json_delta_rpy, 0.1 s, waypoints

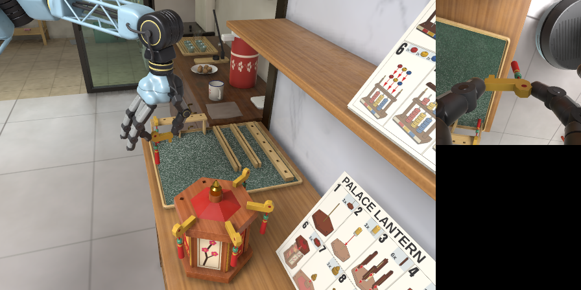R 602 -169 1056, -6 3 -100, -96 25 6, 57, tips 0 -42 176, 30 96 176, 0 38 177, -30 95 176. Base. Camera 174 -806 1533, 59 57 -57, 71 -70 3

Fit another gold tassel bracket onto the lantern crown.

{"arm": {"position": {"x": -68.4, "y": -98.2, "z": 12.2}, "rotation": {"roll": -0.8, "pitch": 0.6, "yaw": -26.3}, "grip": 0.28, "thumb": {"thumb_x": 0.0, "thumb_y": 31.0, "thumb_z": -8.9}, "index": {"index_x": 0.0, "index_y": 0.1, "index_z": -0.1}, "middle": {"middle_x": 0.0, "middle_y": -42.3, "middle_z": -15.0}, "ring": {"ring_x": 0.0, "ring_y": 0.2, "ring_z": 0.0}}, "base": {"forward": 0.0, "left": -0.1, "turn_left": 0.0}}
